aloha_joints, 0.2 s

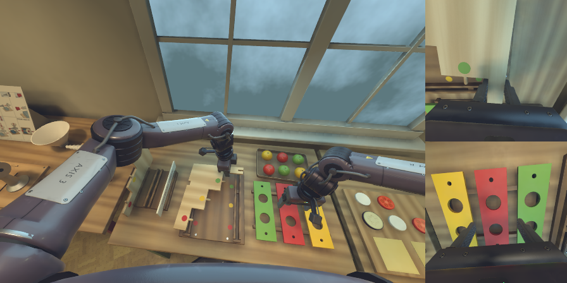R joints 90 70 -123 117 -60 -14 139, 349 -309 81, 0 0 -100, 10 99 0, 88. L joints 78 0 -106 59 -61 3 49, 511 -72 69, -2 -17 -98, 98 -20 2, 31. Torso joints 859. Base. Head 0 50. Camera 134 -4 725, 64 0 -77, 0 -100 0
[1.356, -0.005, -1.856, 1.033, -1.070, 0.053, 0.856, 0.29, 1.574, 1.217, -2.154, 2.042, -1.041, -0.251, 2.432, 0.80, 0.859, 0.000, 0.000, 0.000, 0.000, 0.873]

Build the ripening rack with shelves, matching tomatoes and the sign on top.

[1.364, 0.119, -1.767, 1.158, -1.027, 0.096, 0.840, 0.00, 1.573, 1.219, -2.154, 2.041, -1.040, -0.251, 2.429, 0.80, 0.859, 0.000, 0.000, 0.000, 0.002, 0.873]
